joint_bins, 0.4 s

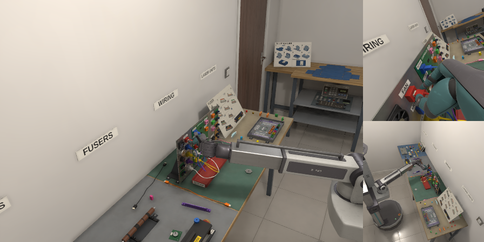R joints -12 98 215 -66 -71 147, 875 -17 1119, 86 -24 -44, -26 -97 2, 0, tips 16 38 120, 16 64 122, 7 33 70, -8 29 64, -17 31 56. Torso joints 601. Base. Camera 409 1231 1964, 34 -81 -47, -93 -35 -6

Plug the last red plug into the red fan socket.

129 128 126 129 134 131 0 127 129 128 129 125 126 128 128 128 128 128 128 128 128 128 128 128 128 128
